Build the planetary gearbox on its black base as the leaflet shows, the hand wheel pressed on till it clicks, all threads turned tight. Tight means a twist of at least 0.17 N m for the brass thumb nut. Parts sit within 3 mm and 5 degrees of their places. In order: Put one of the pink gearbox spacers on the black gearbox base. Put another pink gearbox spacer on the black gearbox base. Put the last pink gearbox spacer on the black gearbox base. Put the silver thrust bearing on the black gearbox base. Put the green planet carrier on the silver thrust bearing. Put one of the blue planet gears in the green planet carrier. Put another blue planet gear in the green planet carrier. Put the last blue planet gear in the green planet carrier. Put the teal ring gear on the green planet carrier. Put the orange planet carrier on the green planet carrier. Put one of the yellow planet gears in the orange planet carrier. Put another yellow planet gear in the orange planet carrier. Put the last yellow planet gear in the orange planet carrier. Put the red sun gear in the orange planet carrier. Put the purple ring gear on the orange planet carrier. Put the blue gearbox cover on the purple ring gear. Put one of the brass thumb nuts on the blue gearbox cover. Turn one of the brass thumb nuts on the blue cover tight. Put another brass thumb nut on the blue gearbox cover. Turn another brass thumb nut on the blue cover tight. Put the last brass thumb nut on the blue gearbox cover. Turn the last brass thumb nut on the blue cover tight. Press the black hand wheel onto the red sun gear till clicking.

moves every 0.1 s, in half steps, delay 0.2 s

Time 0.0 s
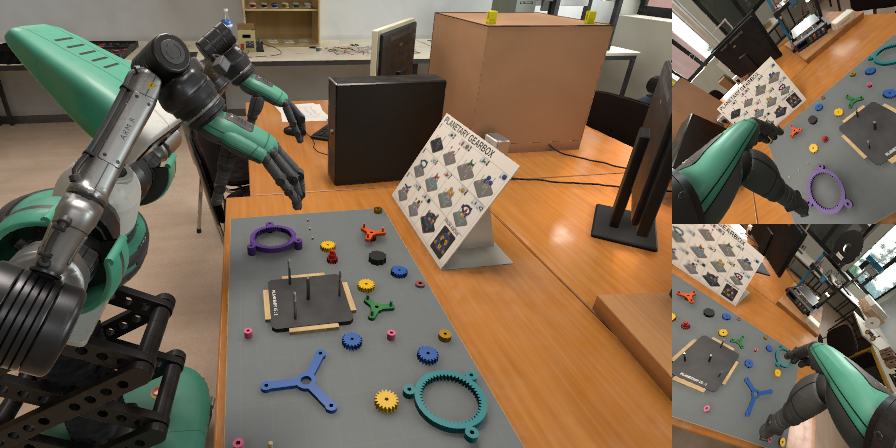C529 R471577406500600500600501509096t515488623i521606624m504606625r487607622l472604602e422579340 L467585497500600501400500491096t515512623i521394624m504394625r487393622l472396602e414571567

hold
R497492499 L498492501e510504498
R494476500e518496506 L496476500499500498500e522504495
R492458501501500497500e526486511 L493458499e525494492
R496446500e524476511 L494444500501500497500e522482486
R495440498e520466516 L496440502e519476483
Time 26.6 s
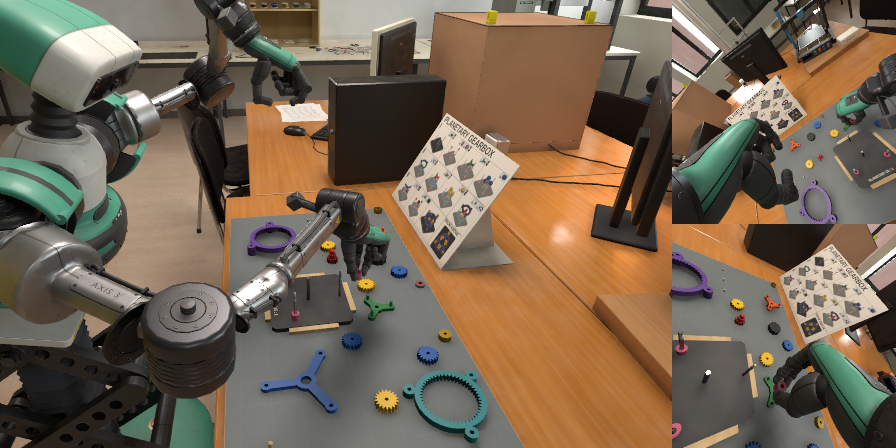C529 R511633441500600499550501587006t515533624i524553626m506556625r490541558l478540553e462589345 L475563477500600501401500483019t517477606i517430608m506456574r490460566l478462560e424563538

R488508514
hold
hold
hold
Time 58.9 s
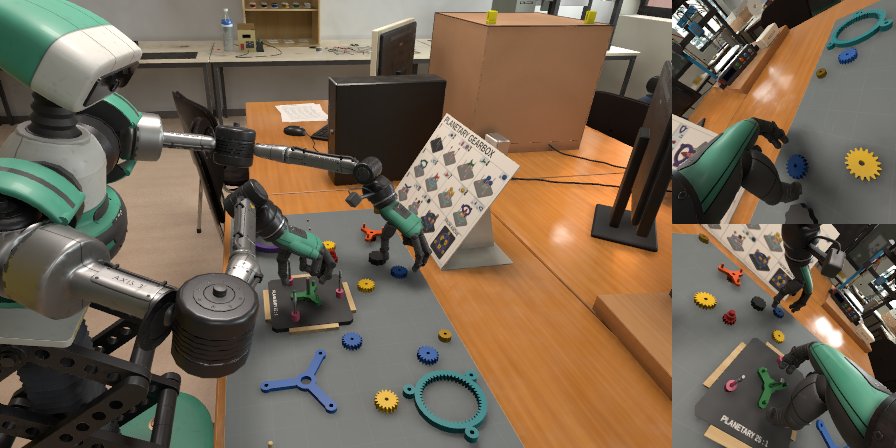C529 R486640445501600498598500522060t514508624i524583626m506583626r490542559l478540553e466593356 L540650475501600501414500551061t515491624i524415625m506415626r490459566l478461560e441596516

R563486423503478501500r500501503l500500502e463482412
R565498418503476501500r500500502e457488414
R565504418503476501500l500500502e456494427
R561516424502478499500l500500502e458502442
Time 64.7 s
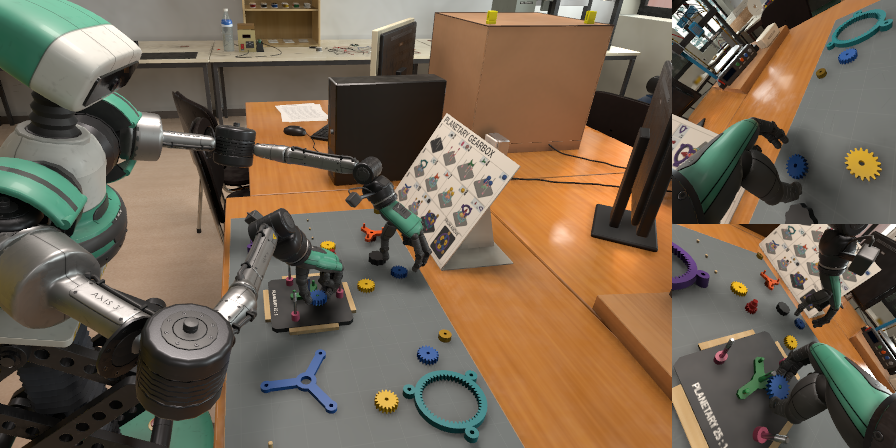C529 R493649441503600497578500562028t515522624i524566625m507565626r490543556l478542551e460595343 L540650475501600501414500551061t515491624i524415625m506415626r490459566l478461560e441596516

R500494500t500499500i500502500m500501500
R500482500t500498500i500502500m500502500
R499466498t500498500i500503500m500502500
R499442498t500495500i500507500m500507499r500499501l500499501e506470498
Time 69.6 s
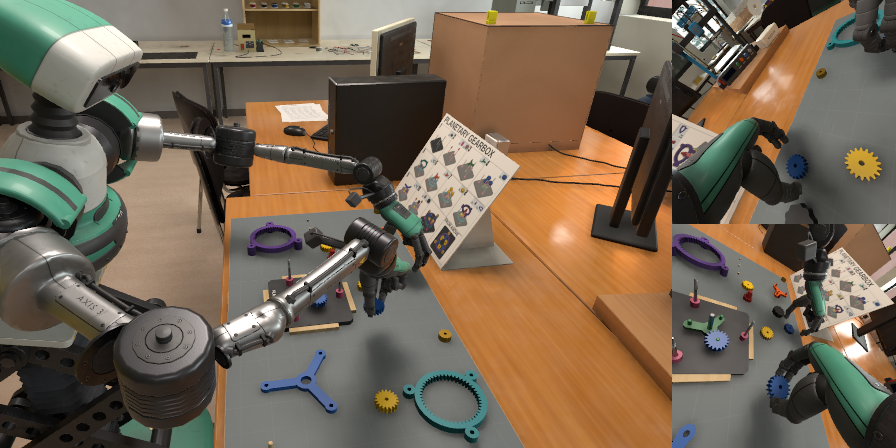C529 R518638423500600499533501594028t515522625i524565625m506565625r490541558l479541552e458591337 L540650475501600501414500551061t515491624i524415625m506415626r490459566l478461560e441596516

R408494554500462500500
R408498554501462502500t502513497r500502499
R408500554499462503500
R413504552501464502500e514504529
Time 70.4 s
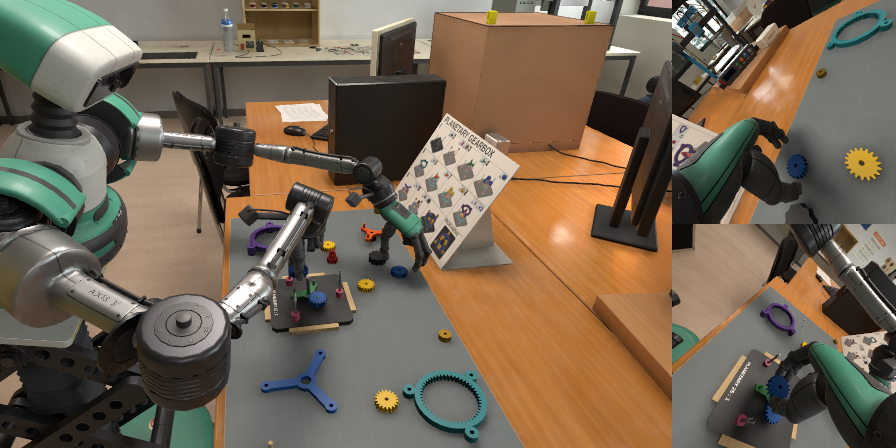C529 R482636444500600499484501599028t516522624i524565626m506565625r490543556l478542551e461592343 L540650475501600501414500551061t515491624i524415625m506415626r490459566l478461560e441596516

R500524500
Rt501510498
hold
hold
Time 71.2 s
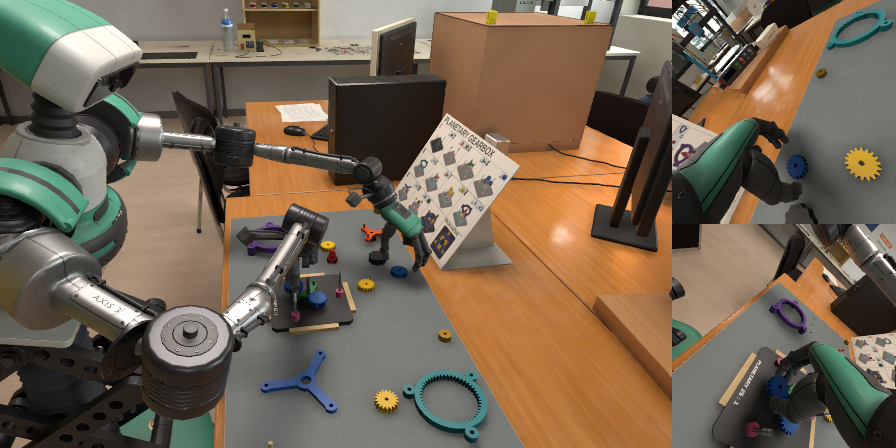C529 R480645445500600499482501598028t515522625i524565626m506565626r490543556l478542551e460596344 L540650475501600501414500551061t515491624i524415625m506415626r490459566l478461560e441596516

R500512500
R499512503
R497514503
hold
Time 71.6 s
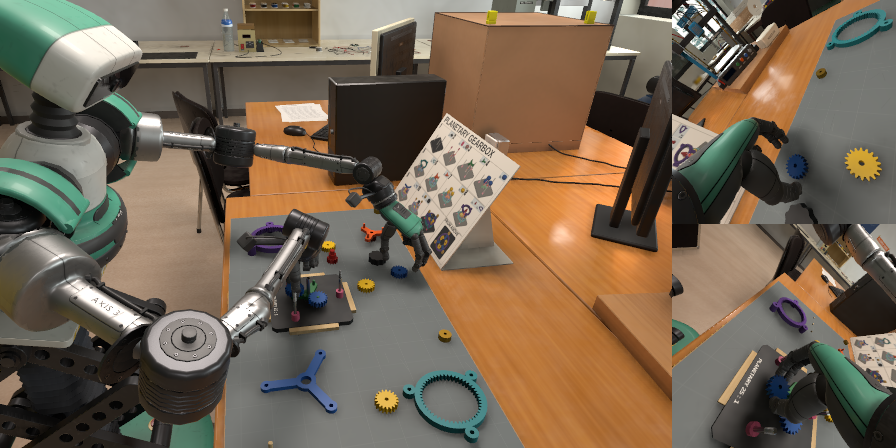C529 R480647445500600501482499598028t515522625i524565626m506565626r490543556l478542551e460598343 L540650475501600501414500551061t515491624i524415625m506415626r490459566l478461560e441596516

hold
hold
hold
Rt500507499i499496499m500496499 L498512501500502500500t500497500i500504501m500503500
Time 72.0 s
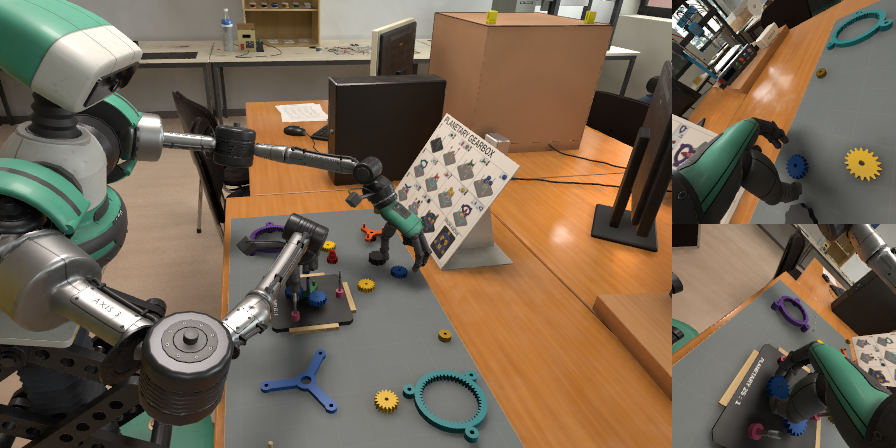C529 R480649445500600501482499598028t515522625i524565626m506565626r490543556l478542551e460599343 L540650475501600501414500551061t515491624i524415625m506415626r490459566l478461560e441596516

R500498500t500502500i500499500m500499500 L498526501t500495500i500506501m500505500
Rt500499500i500501500m500501500 L498530501t500495500i500505500m500505500
R500496500t500499500i500501500m500501500 L500526500t500495500i500505500m500505500
R500482500t500499500i500502500m500502500 L500514500t500496500i500505500m500505500
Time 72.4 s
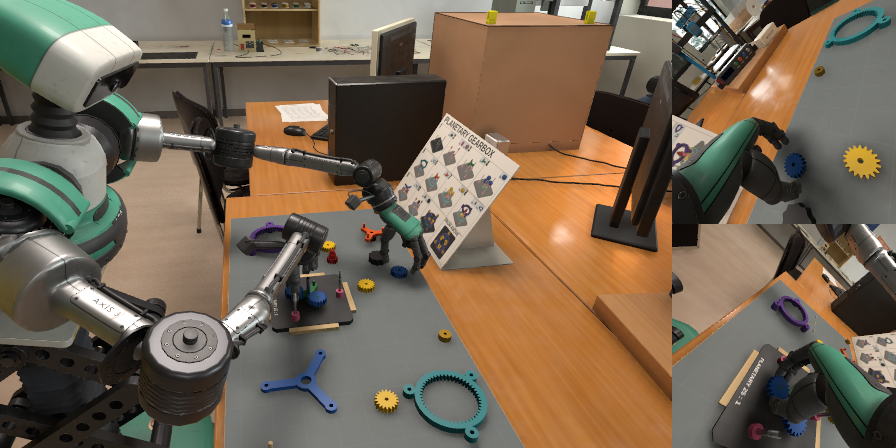C529 R480649445500600501482499598029t515521625i524565626m506566626r490543556l478542551e460599343 L540653475501600501414500552055t515488624i524419626m506418626r490459566l478461560e440597515

R500462500t500498500i500503500m500503500 Lt500496500i500505500m500505500
R501434497t500495500i500507500m500507500r500499501l500499501e507470497 Lt500496500i500506500m500505500
R506416493500502500500t500494499i500510499m500510499r500500503l500499504e506462493 Lt500496500i500506500m500506500
R530432472500518500500t500497500m500507499r500499504l500499503e495466478 Lt500496500i500506500m500506500
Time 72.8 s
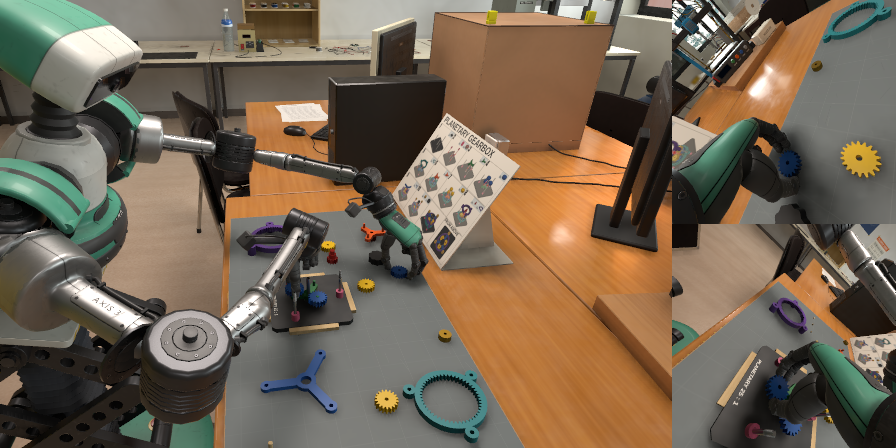C529 R480645445500600501482499598033t515520625i524568626m506568626r490543556l478542551e460597343 L540656475501600501414500552043t515483624i524425626m506424626r490459566l478461560e440599515

R553462451500534500500t500501500i499504500r500497504l501499505 Lt500496500i500506500m500506500
R572488433500546500500r500498505l501499504 Lt500496500i500506500m500506500
R579496425500552500500r500500504l501499504 Lt500501500i500501500m500506500
R583500424498554501500i500499500r500501503l500500502 L500500500t500499500i499502500m500501500
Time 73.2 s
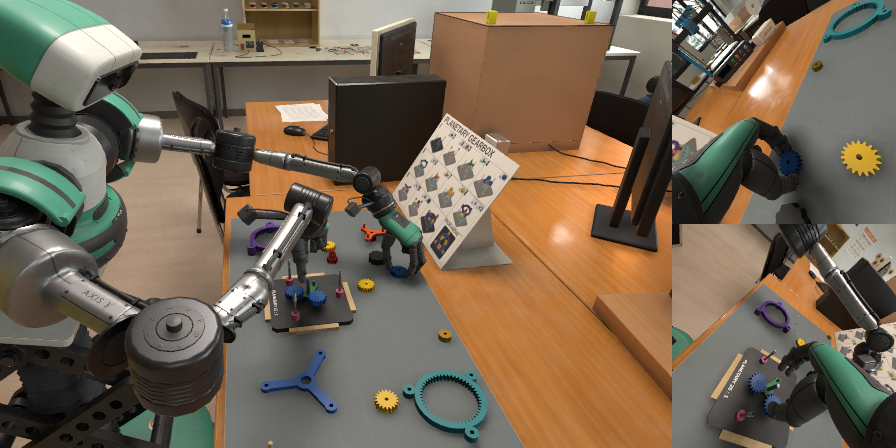C529 R486632440501600501495499600047t515515625i524577625m506577626r490541560l478540555e459591339 L540656475501600501414500552032t515479624i524432626m506432626r490459566l478461560e440599514

R583500424498552501500r500500502l500500501 L500498500t500493499i499504499m500501499l501500499
R583504424500550500500l500500501 L500484500t501488498i499506498m500502498r500500497l501500497
R583508424500550500500r500499501e484488477 L495466498500498500500m500503498
R583514424500552500500 L476446490500496500500i499506498m500505498r500500497l501500497
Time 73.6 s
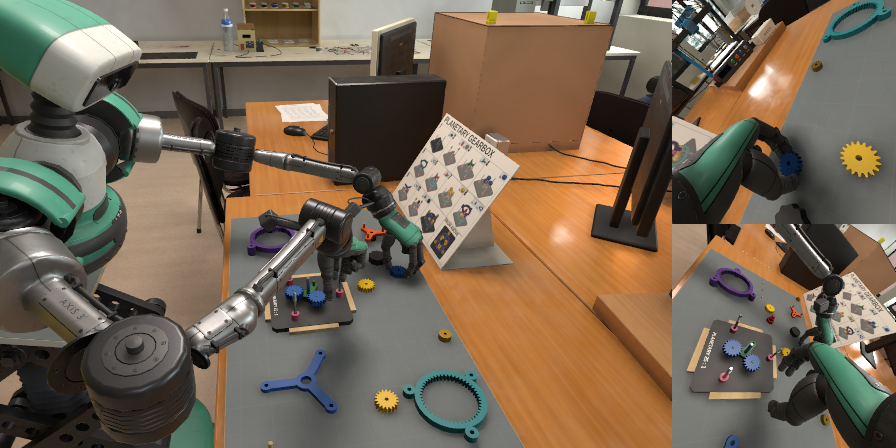C529 R503632424500600500532500595045t515517625i523577626m506577625r490541565l478539559e453589330 L540656475501600501414500552030t515479625i524434626m506434626r490459566l479461559e440599514

R581518425500554500500r500500501 L453436481500492500500r500500497l500500498
R579524425498554501500 L432438472500488500500t501489498i499507499l500500498
R579524425497552499500 L416446466500486500500t501488498r500500497l500500498e468476557
R582526426499552498500 L408454461501484502500t501487497i499508498l501499498e469476550
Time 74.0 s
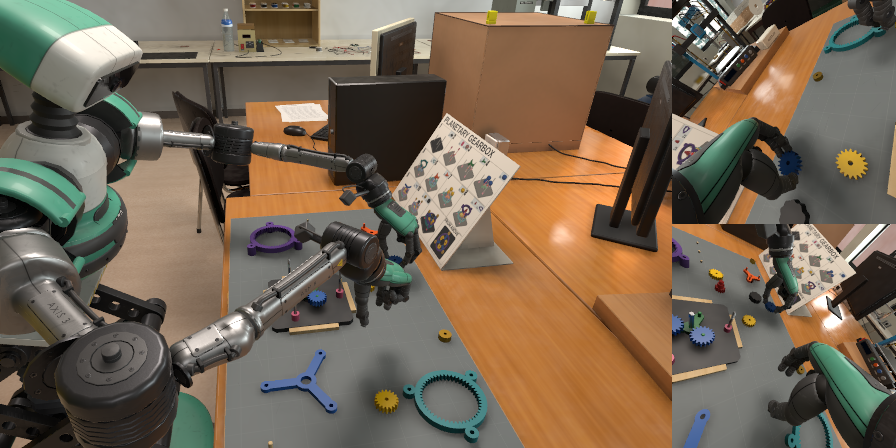C529 R521635408500600501565500576045t515517625i524577626m506577625r490540566l478539560e451588326 L535647473501600501413500549029t515478624i524435625m507435625r490460562l479460556e438596521

R582526426500552500500 L405458460499484503500m499505499r500499497l500499498
R577526431498548501500 L404470458499484503500l500499498
R569522438497544499500 L401482457499484503500r500499498l500499498
R547520456499532498500 L399492456499484503500
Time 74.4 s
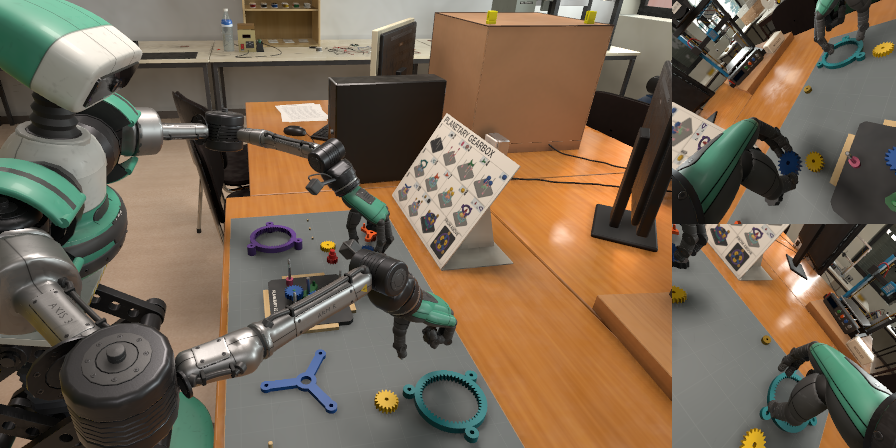C529 R538640392499600500589500546045t515517625i524577626m506577625r490540566l478539560e451589328 L517636465501600501408501539028t515478624i524435626m506435625r490460559l479460553e431592532

R525518476499516498500 L402502459501484502500e489502511
R509510492499506498500e504498505 L426530468501488502500t502487498r500499499e493510503
R502504499 L457554481
L482558493499498503500
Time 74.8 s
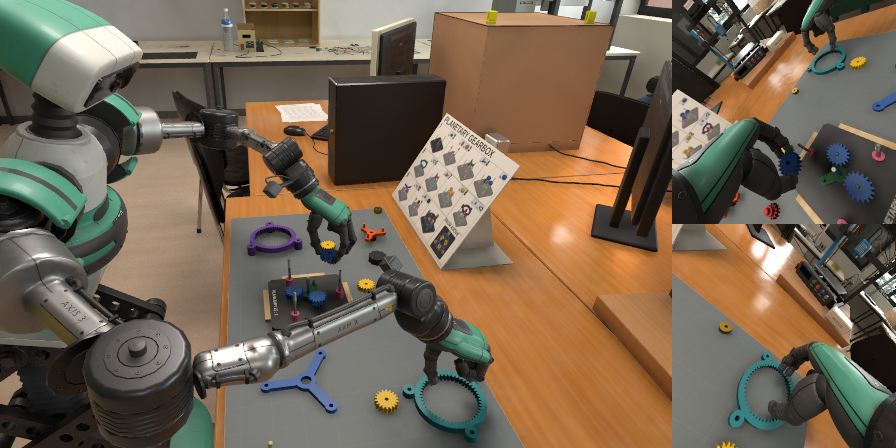C529 R549644383499600500597501524045t515517625i524577626m506577625r490540566l478539560e454591331 L496634456501600501404501528028t514478624i524435626m506435625r490459557l478459551e427592536

L494546496
L499524498
hold
L498500501
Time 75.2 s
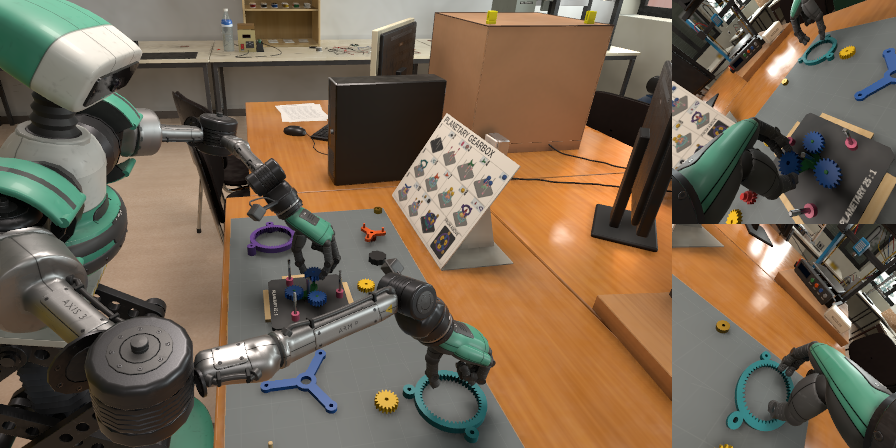C529 R549645382500600500597500524045t515517625i524577626m506577625r490540566l478539560e454590331 L490644454500600500403500525028t515478625i524435626m506435625r490458557l478459551e426596535

hold
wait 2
Rt500498500i500503500
Rt500486501i500517498m500509500r500500504l501499501
Rt499468496i499535492m499522497r498509529l501499514
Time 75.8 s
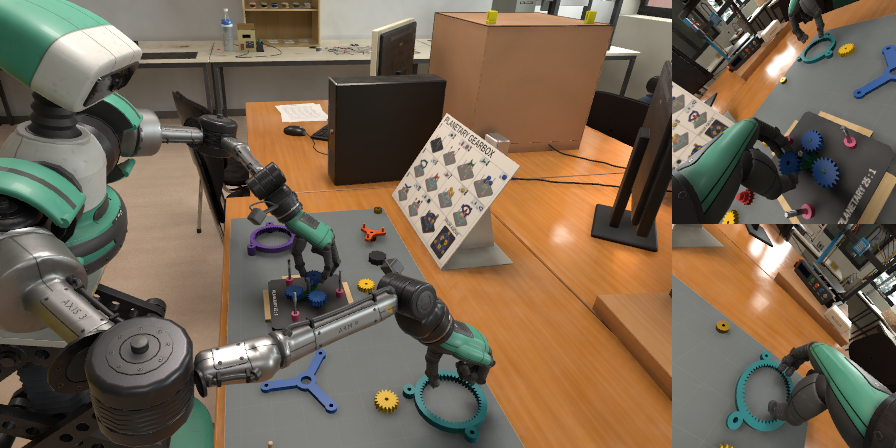C529 R549645382500600500597500524045t515517625i524577626m506577625r490540566l478539560e454590331 L490645454500600500403500525028t515478625i524435626m506435625r490458557l478459551e426597535

Rt500456487i498540487m498540490r495543547l497520540
Rt498463483i498535484m498543484r497576536l492563538
Rt500478485i498520488r498573511l489583507
Rm499514491r502544493l493563483
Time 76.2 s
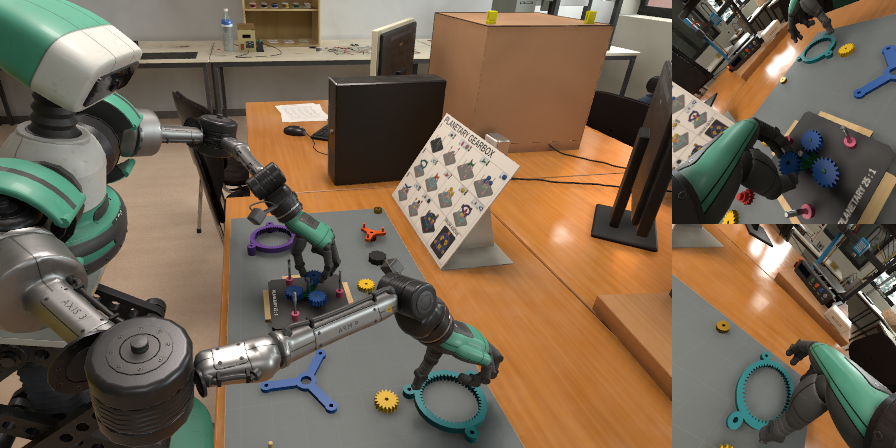C529 R549645382500600500597500524096t515478618i522616616m505609620r486564609l477547592e454590331 L490645454500600500403500525028t515478625i524435626m506435625r490458557l478459551e426597535

Rr501521490l498527481
Rm500501499r501510494l501508492
Rt500504504i500495504m500495504r500500501l502498502 L500502500500498500500
R500498500t500502502i500497502m500499501r500497503 L501506502500496500500
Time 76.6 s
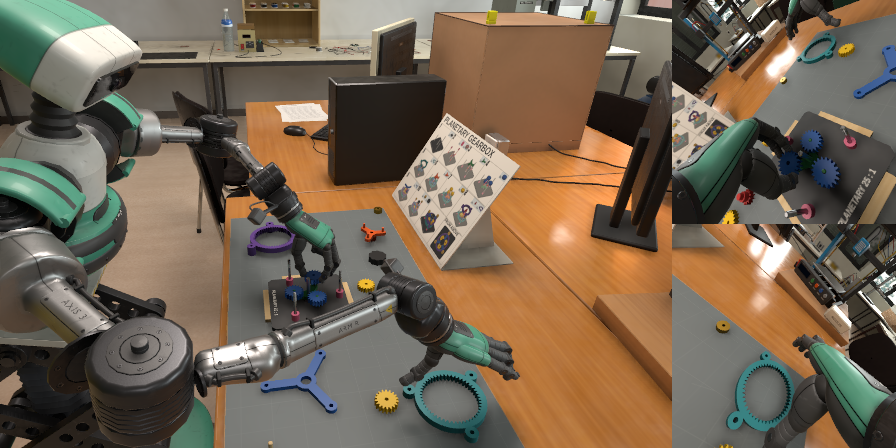C529 R549645382500600500597500524096t515464607i521630607m504631608r487628607l469624585e454590331 L490645454500600500403500525028t515478625i524435626m506435625r490458557l478459551e426597535

Ri500498502m500498502r500499501l500500501 L499510503500496500500
Rt500501500r500499501l500500501 L499510503
Rt500504502i500498501m500498501 L500512500
Rt500501501i500499500m500499500 L500514500
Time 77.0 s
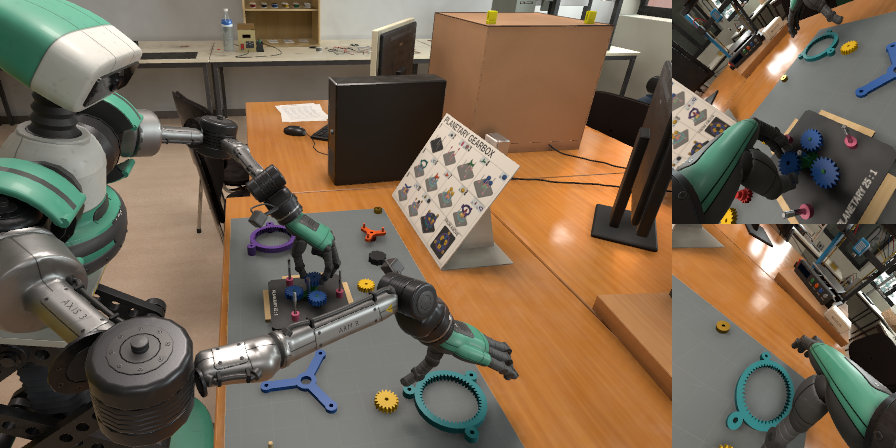C529 R549645382500600500597500524096t515466609i521627609m504628611r487627608l470623587e454590331 L490647454500600500403500523028t515478625i524435626m506435625r490458557l478459551e426597535

Rt500502502i500498502m500498501 L500512500
Rt500500501
Rt500501501i501500500 L500502500
Rt500499500i501500500m500500501
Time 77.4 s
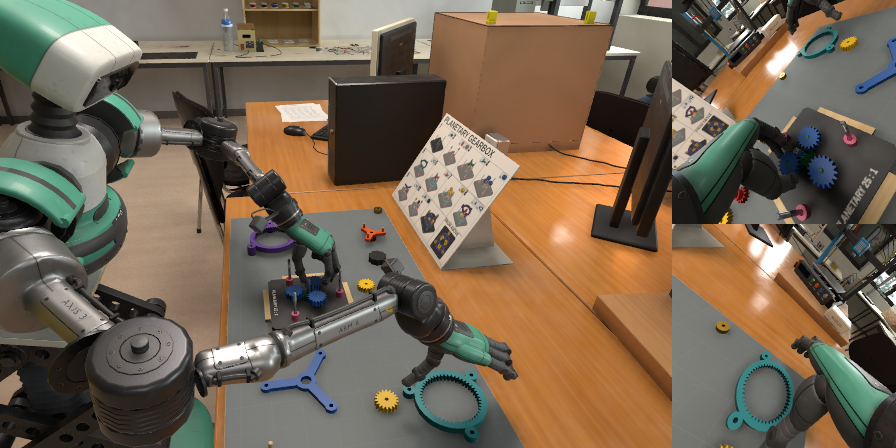C529 R549645382500600500597500524096t515469611i521625611m504626611r487626609l470621588e454590331 L491650454500600500403500523028t515478625i524435626m506435625r490458557l478459551e425599535

hold
hold
hold
R501510502t500505503i500495504m500494504r500495504l501497503 L498498501t500493499i499504499m500502499
R499522503501500502500 Lt499500500i500501500m500501500
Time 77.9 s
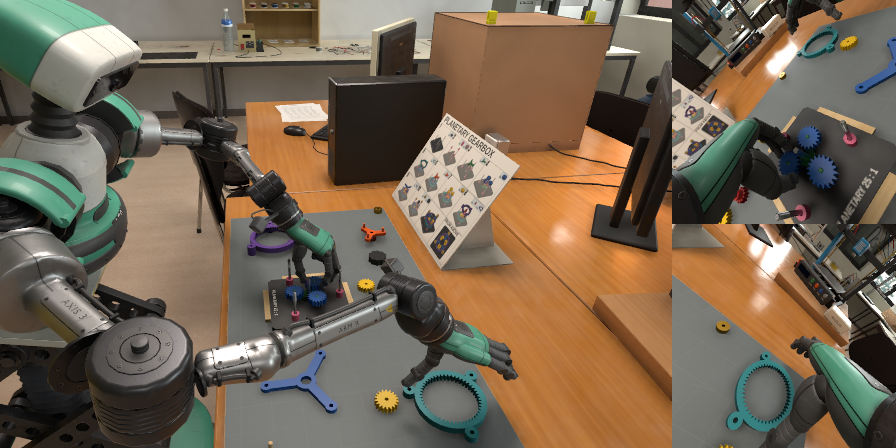C529 R549645383500600500597500524096t515468611i522625611m504626613r487626609l470621588e454590331 L491650454500600500403500523028t515478625i524435626m506435625r490458557l478459551e425599535

R498530501t500505503i500494504m500495504r500495504l501497503 L500498500t500501500i500499500m500499500
R500532500i500494504m500495504r500495504l501497503 L500494500t500501500i500498500m500498500
R500532500m500495504r500495504l501497503 L500480500t501501500i500497500m500497500
R500528500t500501501i500496503m500495504r500494504l500497503 L500462500t501502500i500497500m500497500
